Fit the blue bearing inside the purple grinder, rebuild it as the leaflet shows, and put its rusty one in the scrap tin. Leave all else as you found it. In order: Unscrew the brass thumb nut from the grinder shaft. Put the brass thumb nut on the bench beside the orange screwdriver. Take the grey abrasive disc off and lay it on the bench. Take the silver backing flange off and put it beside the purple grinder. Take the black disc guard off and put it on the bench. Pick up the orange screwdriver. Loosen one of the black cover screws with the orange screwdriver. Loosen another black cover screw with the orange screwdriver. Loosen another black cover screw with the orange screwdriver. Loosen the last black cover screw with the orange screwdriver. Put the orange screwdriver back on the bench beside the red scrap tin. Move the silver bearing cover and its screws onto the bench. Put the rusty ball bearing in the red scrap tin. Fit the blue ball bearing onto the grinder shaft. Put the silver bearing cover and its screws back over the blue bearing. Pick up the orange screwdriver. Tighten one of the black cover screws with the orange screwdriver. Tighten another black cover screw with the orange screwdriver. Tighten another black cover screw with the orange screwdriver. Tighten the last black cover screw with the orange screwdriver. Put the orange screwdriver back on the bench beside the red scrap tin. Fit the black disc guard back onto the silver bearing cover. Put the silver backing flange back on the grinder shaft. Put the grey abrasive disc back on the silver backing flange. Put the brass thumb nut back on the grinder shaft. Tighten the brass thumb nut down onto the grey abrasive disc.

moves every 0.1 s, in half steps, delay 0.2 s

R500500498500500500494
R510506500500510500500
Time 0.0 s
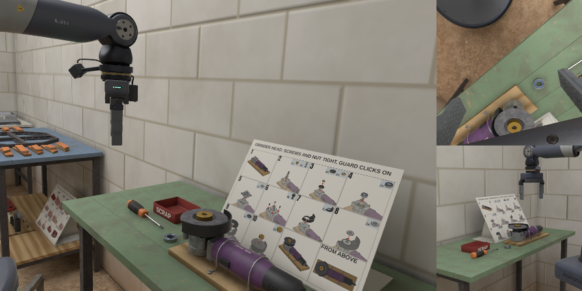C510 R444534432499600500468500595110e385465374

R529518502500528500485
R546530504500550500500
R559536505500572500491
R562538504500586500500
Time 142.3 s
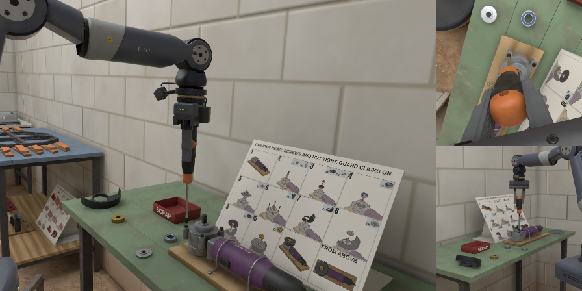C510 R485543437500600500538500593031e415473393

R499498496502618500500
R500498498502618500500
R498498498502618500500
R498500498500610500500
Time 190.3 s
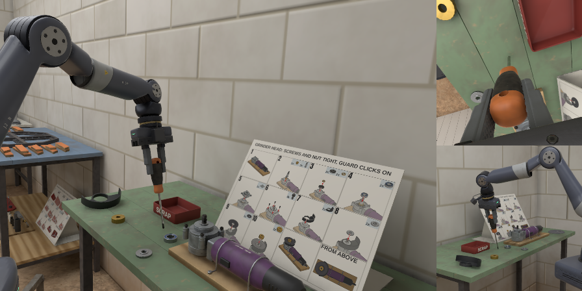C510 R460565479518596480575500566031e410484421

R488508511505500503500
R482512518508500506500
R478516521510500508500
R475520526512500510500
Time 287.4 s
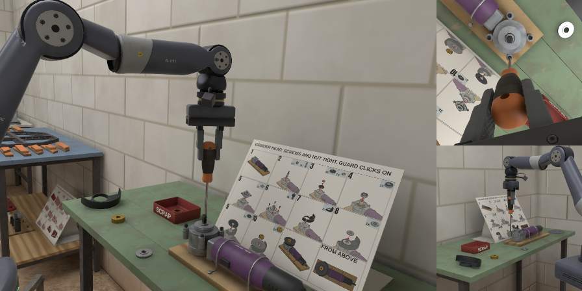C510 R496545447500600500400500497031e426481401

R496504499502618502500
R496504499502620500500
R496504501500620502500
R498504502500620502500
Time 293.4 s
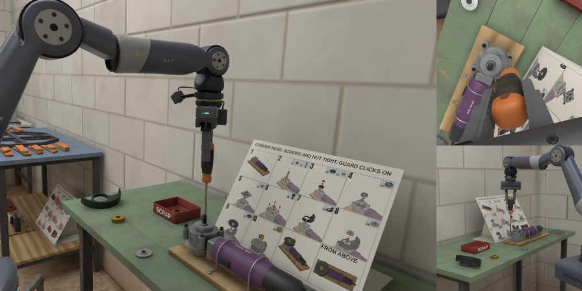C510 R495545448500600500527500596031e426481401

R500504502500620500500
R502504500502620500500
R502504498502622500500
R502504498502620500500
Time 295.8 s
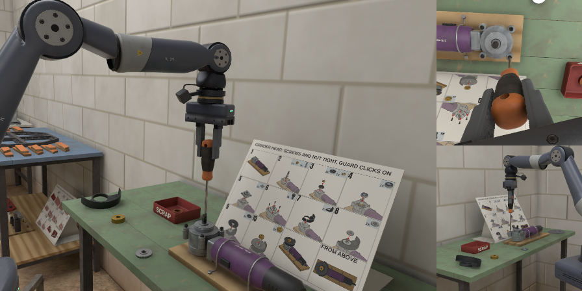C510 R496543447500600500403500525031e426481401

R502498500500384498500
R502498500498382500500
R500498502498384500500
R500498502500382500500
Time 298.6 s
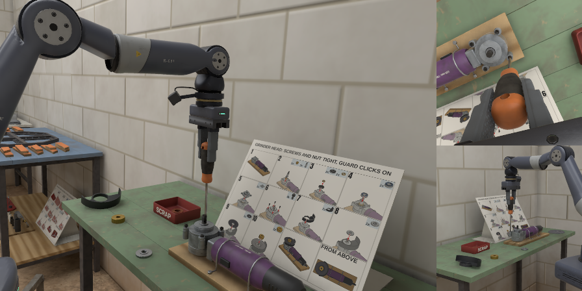C510 R496545447500600500458500591031e426481401

R498504498502546500500
R498504498500536500500
R500498498500500500500
hold
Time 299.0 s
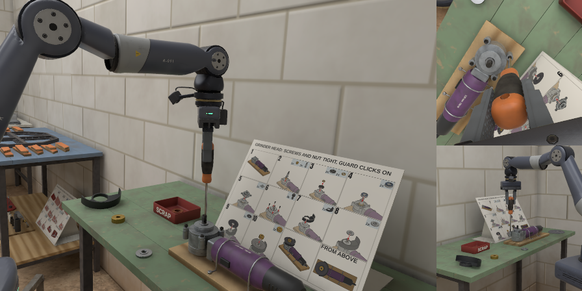C510 R495545448501600500496500600031e425480401

hold
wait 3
R498490498
R500482498500494500500
R501482496500460500500
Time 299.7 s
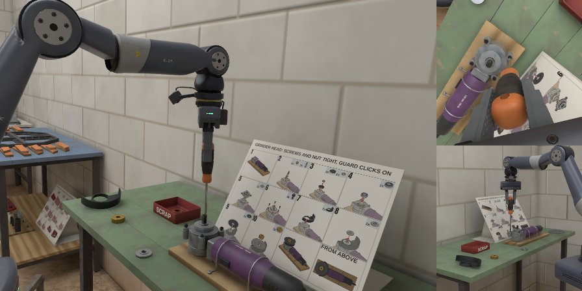C510 R495545447501600500490500600031e425480401

R504490491500426500500
R509490486498408500500
R512486481498406500500
R516486478498406500500
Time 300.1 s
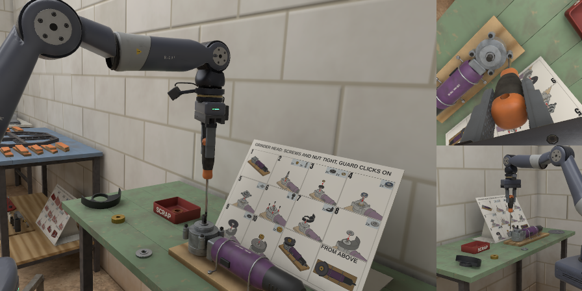C510 R496542447500600500455500589031e426480400

R518488478500406500500
R521494475500404500500
R521496475500406500500
R519500477498408498500
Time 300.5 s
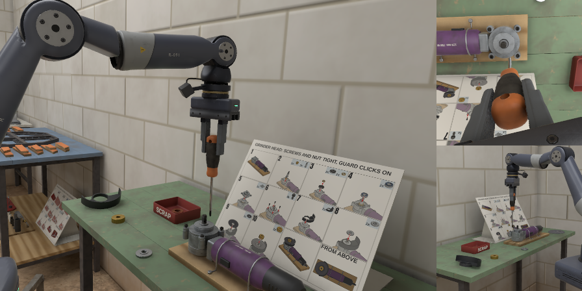C510 R500540442500600500407500537031e428481399

R520504479498406498500
R518508482500406500500
R515510484500406500500
R510506490500406498500
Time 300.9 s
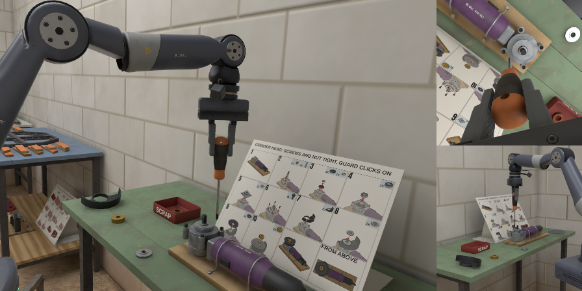C510 R505541437500600500409500460031e431483398

R505504493500404498500
R503500497500406500500
R500500500498414500500
R498508500500444500500
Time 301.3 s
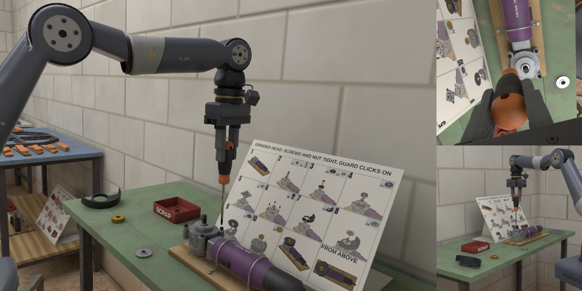C510 R507542436500600500449500414031e432483398

R498516498500488500500
R499512496500546500500
R497506495502592500500
R497506495502614500500
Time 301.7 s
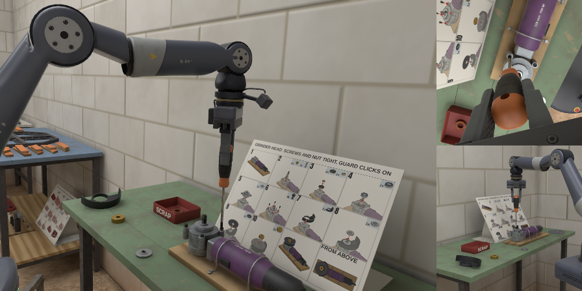C510 R507544436500600500473500404031e432484398

R497506497500618500500
R497506497500618502500
R497506497500618500500
R495506497502620500500
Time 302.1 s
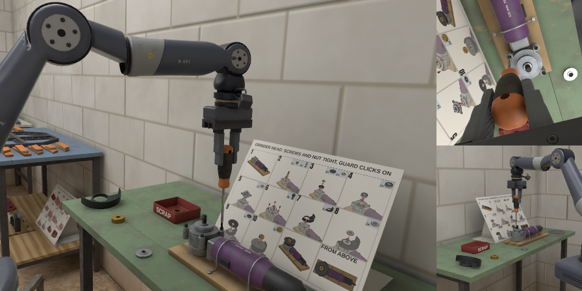C510 R507544436500600500411500454031e432483398

R495506497500618500500
R496506499500618502500
R496506499500620502500
R496506501500618500500
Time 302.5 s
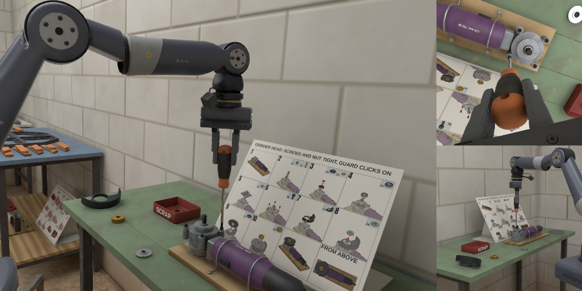C510 R506544436501600501408500540031e431482397

R496506501500616502500
R498506500500618502500
R498506500500620502500
R498506500500618502500
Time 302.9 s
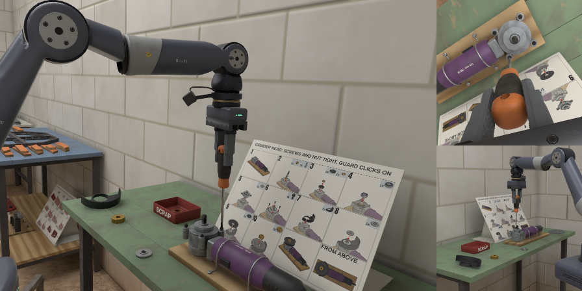C510 R506544436501600500484500599031e431482397

R498506502500620500500
R500506502500620502500
R500506500502618502500
R500506500502618502500
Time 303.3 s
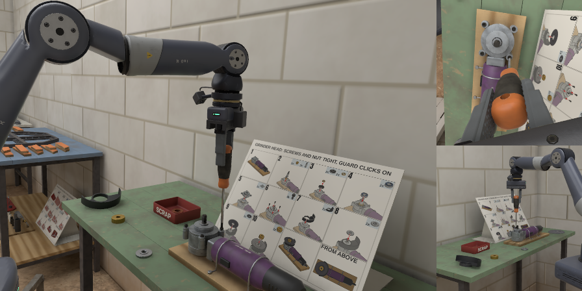C510 R506544437501600500558500582031e431483398

R500506500500620500500
R502506500500620502500
R502506498502610502500
R502506498502570502500
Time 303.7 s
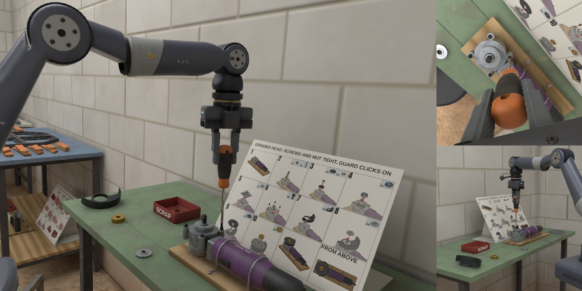C510 R506544437501600500600499508031e432483398

R500506498500528500500
hold
hold
R500496498
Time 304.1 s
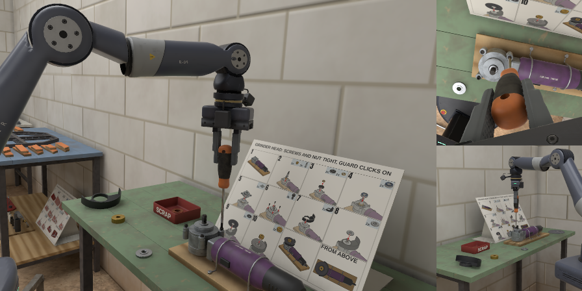C510 R507544437501600500594500466031e432483398

R500488498500492500500
R498488498500452500500
R496492499500408500500
R496496499498386500500
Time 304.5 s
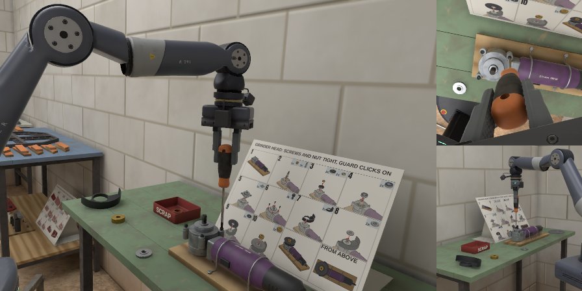C510 R507543437500600500596500473031e432483398

R495498497498384500500
R495498497500384500500
R495498495500384500500
R497498495498386500500
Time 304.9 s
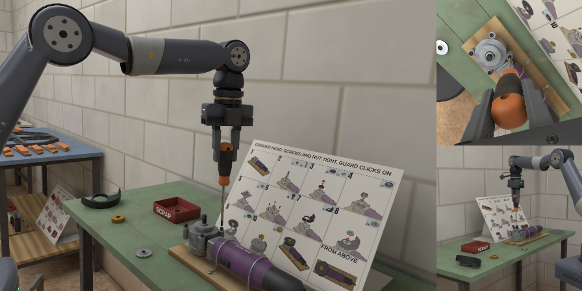C510 R506543437500600500584500554031e431483398

R497498495498384500500
R499498494500382500500
R499498494500382500500
R499498494498384500500
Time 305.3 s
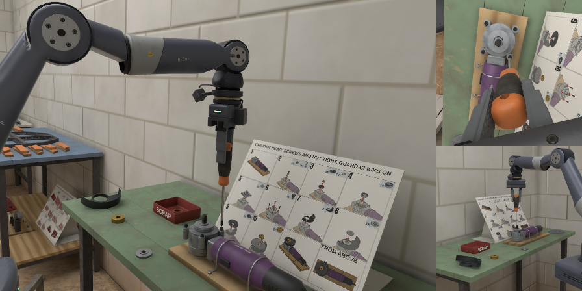C510 R506543436500600500501500600031e431483398

R499498496498384500500
R501498496500382500500
R501500496500384500500
R502498498500384498500
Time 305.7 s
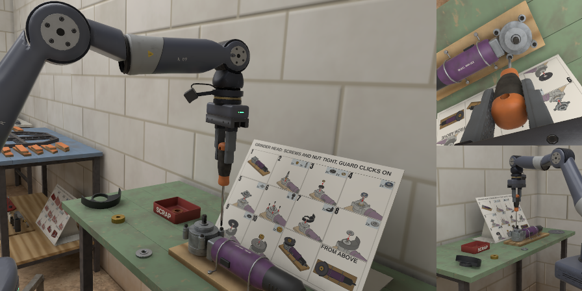C510 R506543436500600500431500573031e431483397

R502498498500384498500
R502498498498384500500
R502498500498380500500
R502498502500382500500
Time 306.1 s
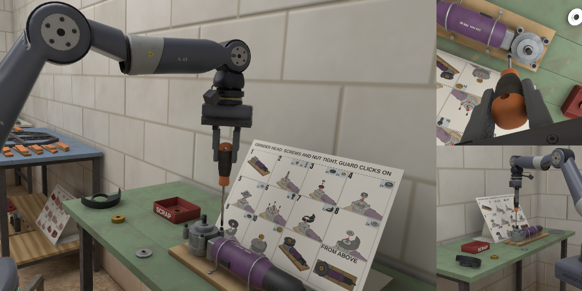C510 R506543436500600500400500494031e432483398

R500496500500384498500
R500498500500382498500
R500500500500390500500
R500508500500430500500
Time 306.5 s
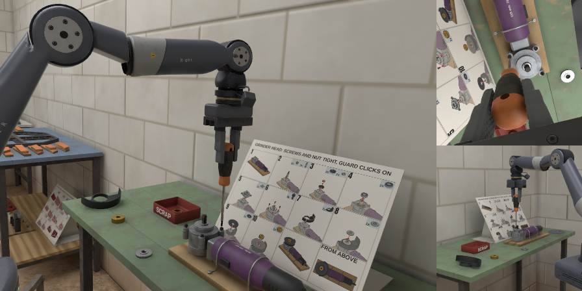C510 R507543436500600500442500419031e432483398

R498512498500486500500
R497508497500546500500
R497506497500592500500
R497506495502614500500
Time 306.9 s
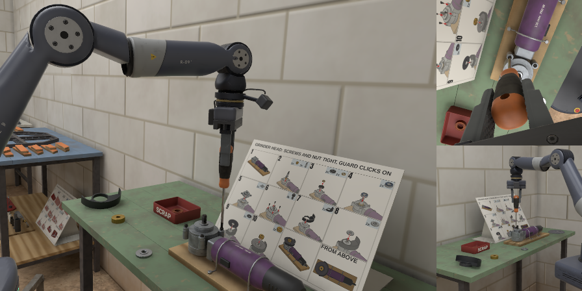C510 R507544436500600500473500404031e432483398

R497506495502618500500
R497506497502620502500
R498506498500618502500
R496504499500620502500
